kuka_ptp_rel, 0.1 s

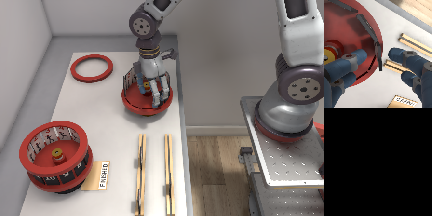R joints 13 18 125 6 42 -136, 685 -72 156, -6 9 -99, -46 88 11, 28, tips 18 -22 146, 18 22 147, -18 41 147, -18 -41 146. Torso joints 411. Base. Camera 677 619 807, -2 -70 -72, -100 3 0

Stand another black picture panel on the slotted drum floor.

PTP_REL {A1 0.00, A2 -0.68, A3 -0.24, A4 -0.11, A5 0.90, A6 0.15}
GRIP(28.7)
